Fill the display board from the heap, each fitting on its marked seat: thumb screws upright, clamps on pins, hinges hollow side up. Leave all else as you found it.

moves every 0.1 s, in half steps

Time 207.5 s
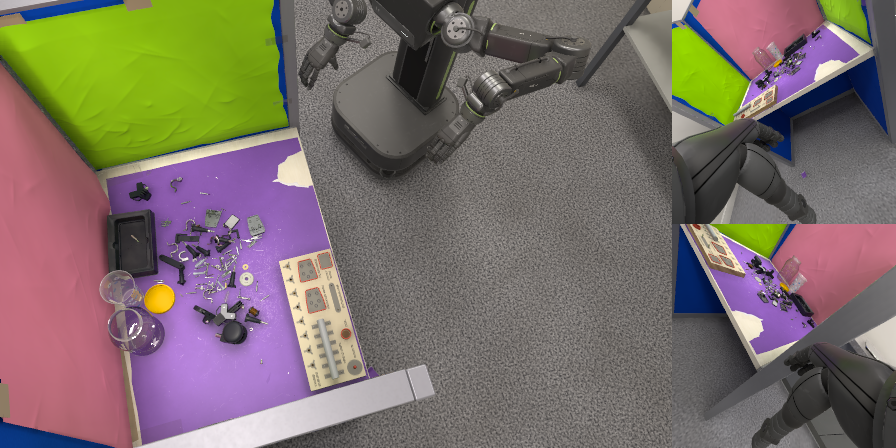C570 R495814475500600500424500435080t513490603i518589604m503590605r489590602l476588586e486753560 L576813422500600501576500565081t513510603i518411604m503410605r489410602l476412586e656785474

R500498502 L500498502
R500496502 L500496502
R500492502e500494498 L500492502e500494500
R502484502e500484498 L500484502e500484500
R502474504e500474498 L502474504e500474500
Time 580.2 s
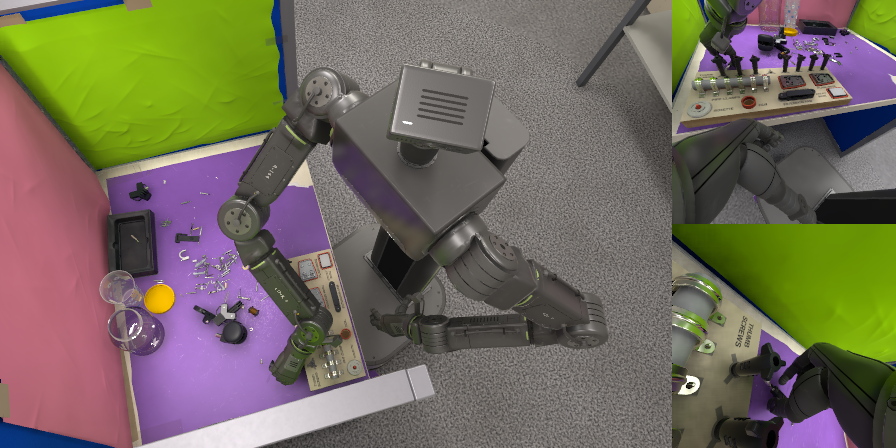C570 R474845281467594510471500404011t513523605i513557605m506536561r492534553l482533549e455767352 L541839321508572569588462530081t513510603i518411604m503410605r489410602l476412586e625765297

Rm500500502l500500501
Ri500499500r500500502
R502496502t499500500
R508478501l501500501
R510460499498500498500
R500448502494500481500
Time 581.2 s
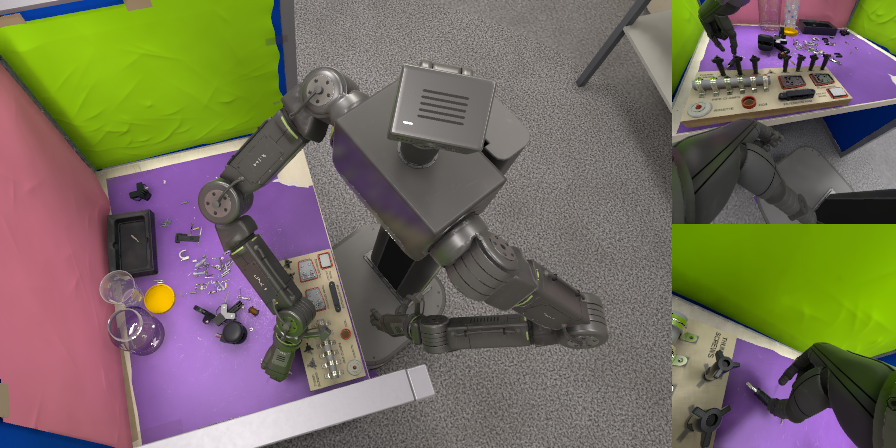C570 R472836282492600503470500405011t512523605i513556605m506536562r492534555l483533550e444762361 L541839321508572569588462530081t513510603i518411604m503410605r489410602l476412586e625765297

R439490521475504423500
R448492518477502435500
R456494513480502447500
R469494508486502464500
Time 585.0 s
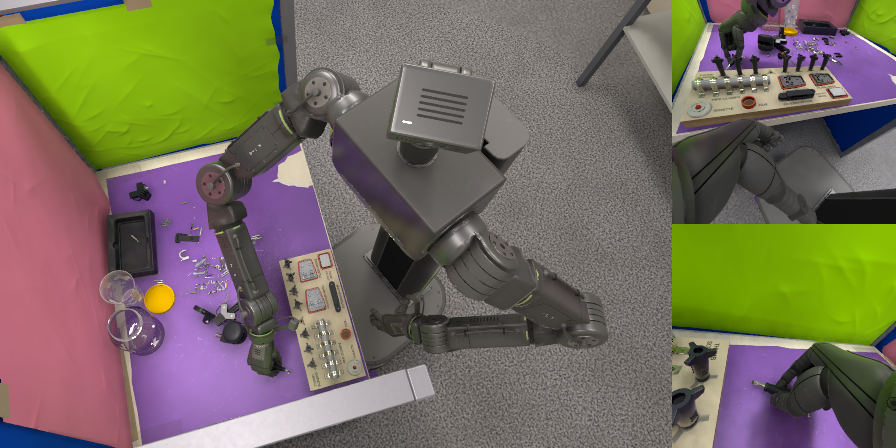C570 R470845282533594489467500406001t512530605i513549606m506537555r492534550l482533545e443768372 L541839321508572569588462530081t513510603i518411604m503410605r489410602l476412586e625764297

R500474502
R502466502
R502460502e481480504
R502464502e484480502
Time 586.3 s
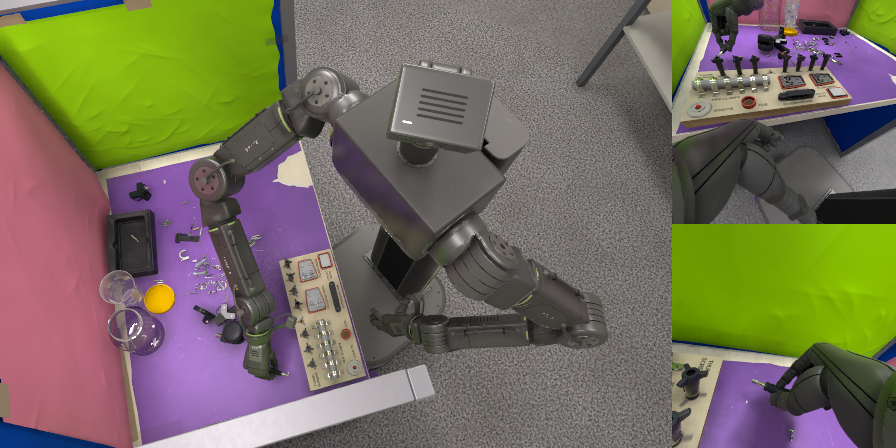C570 R468836278527595483476489404001t513530605i513550606m506537555r491535549l482534544e440764372 L541839321508572569588462530081t513510603i518411604m503410605r489410602l476412586e625765297

R455470491458468547500
R449466520457470561500
R459466558461478574500
R474468586468486585500
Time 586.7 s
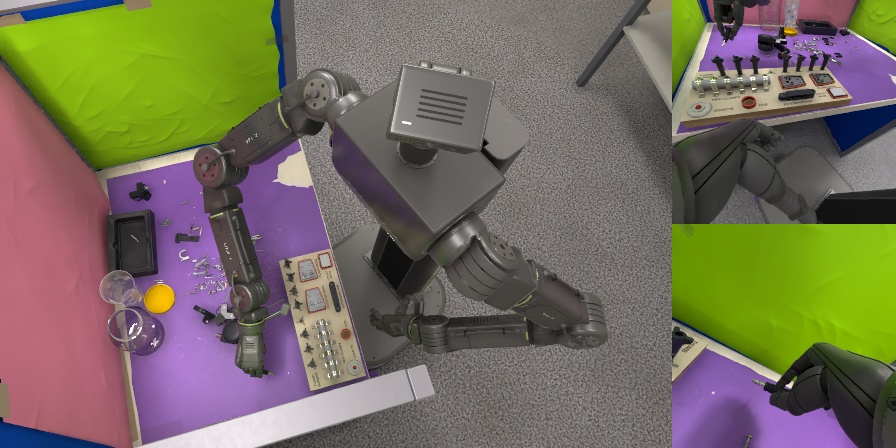C570 R460832281501594465498465406001t513530605i513550606m506537555r491535549l482534544e440768382 L541839321508572569588462530081t513510603i518411604m503410605r489410602l476412586e625764297

R502472603479492592500e537554627
R530476608489498595500e540544605
R562480604501500595500
R585484599511502594500
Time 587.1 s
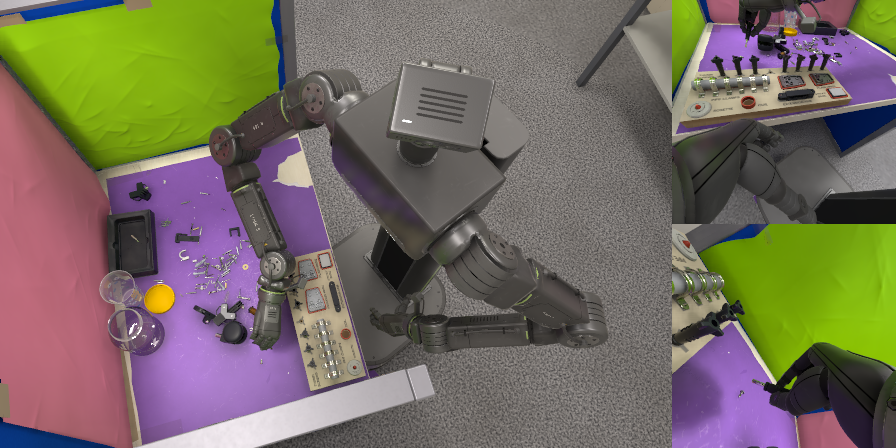C570 R463828296458581460519465408001t513530605i513549606m506537555r491535549l482534544e446776399 L541839321508572569588462530081t513510603i518411604m503410605r489410602l476412586e625765297

R605490587520504589500
R612496576524504583500
R610502561526504572500e590562488
R597508550525504559500e599560498
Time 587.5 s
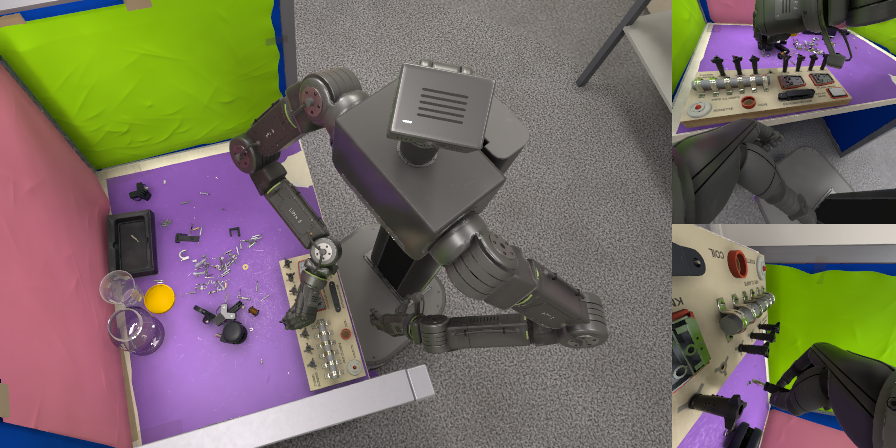C570 R478827307426560469529487405001t513530605i513550606m506537555r491535549l482534544e456784400 L541839321508572569588462530081t513510603i518411604m503410605r489410602l476412586e625765297

R571520532519504541500t500509497i502490497e594550507
R544530521513502526500e577538515
R523526511e551522514
R509518507
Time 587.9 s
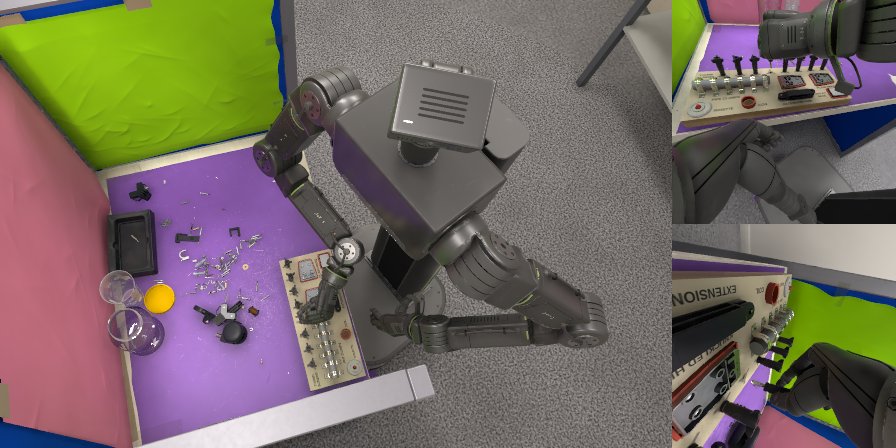C570 R486831311418551474529498404001t512530605i514550606m506537555r491535549l482534544e469791402 L541839321508572569588462530081t513510603i518411604m503410605r489410602l476412586e625765297

hold
hold
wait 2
R500500500498500500500
R500504500494500497500
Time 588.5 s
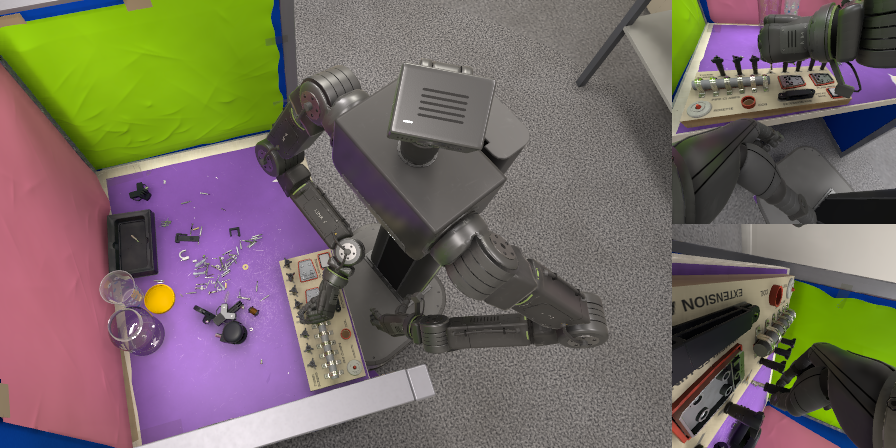C570 R486831311418550474529498404001t512530605i514550606m506537555r491535549l482534544e470791402 L541839321508572569588462530081t513510603i518411604m503410605r489410602l476412586e625765297

R500506500492500497500
R498506502490500497500
R498506502492500497500
R498506502
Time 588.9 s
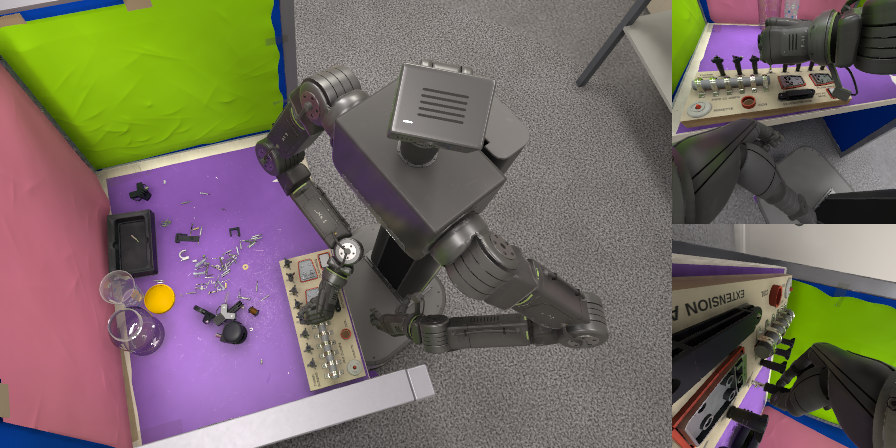C570 R486832311419551472529493405001t512530605i514550606m506537555r491535549l482534544e470791403 L541839321508572569588462530081t513510603i518411604m503410605r489410602l476412586e625765297

R500506502
R500506502
R500506500
R500506500
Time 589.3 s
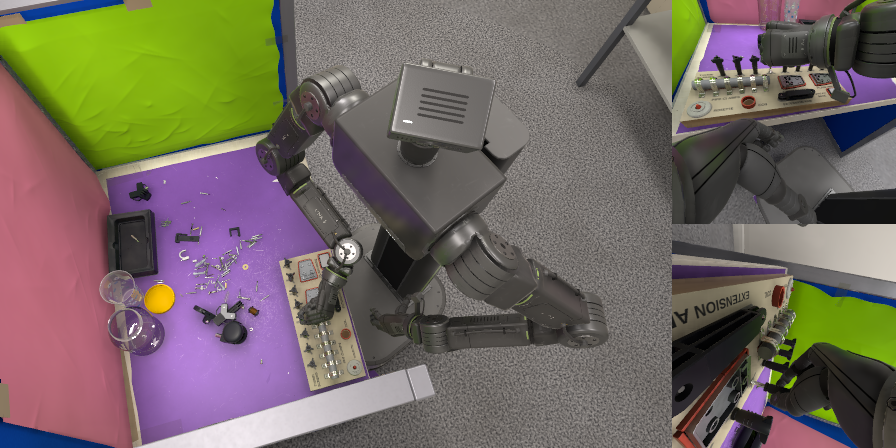C570 R486834311419551471529492405001t512530605i514550606m506537555r491535549l482534544e470791403 L541839321508572569588462530081t513510603i518411604m503410605r489410602l476412586e625765297

R500508500
R500510502
R500510502
R500510502t502508498
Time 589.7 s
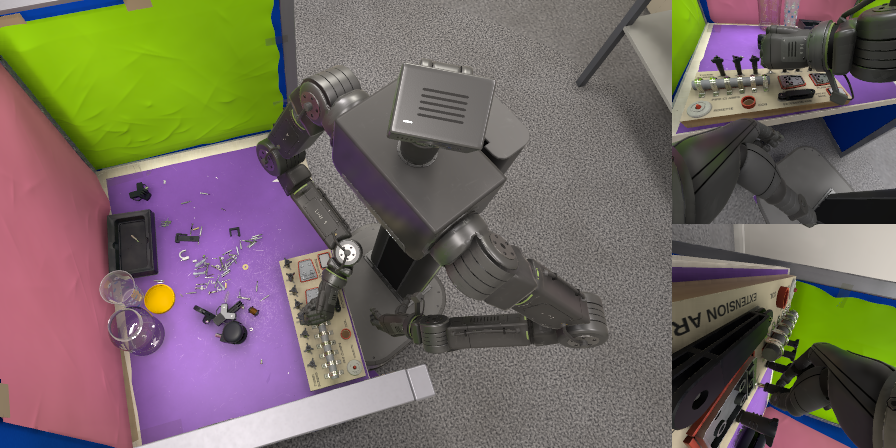C570 R486835311419551471529492405001t512530605i514550606m506537555r491535549l482534544e471791403 L541839321508572569588462530081t513510603i518411604m503410605r489410602l476412586e625765297

R500512502
R500512502
R500512502
R500512500
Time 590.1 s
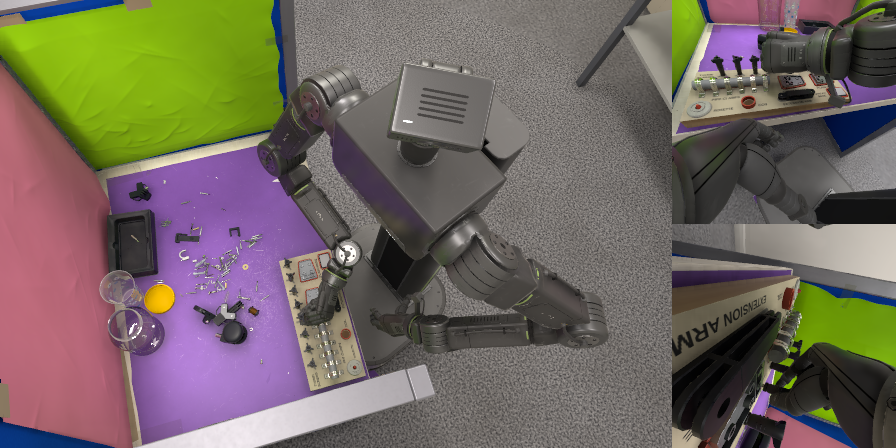C570 R486837311419551471529492405001t513529605i514549606m506537555r491535549l482534544e471791403 L541839321508572569588462530081t513510603i518411604m503410605r489410602l476412586e625765297

R500510500
hold
hold
hold
hold
